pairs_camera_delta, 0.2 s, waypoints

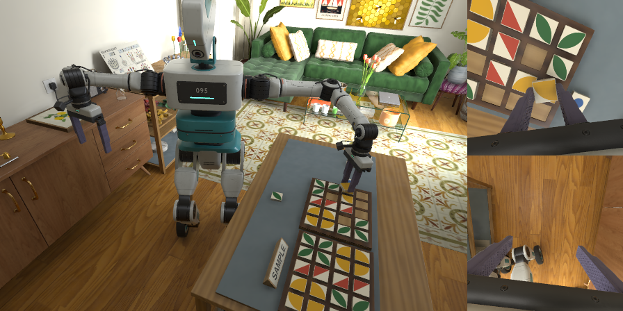R -532 -42 1058, -2 82 57, -89 -28 37, 128. L 479 125 1158, -3 82 57, -14 -57 81, 44. Base. Camera 818, 2 -82 -57

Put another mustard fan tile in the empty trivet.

R: position x=+0 y=+1 z=+0 rotation rx=+0.1 ry=+0.4 rz=+0.4 | L: position x=+40 y=+40 z=-48 rotation rx=-1.3 ry=+23.1 rz=+15.4 grip=-3 | base forward=+0 left=+0 turn_left=+0.0
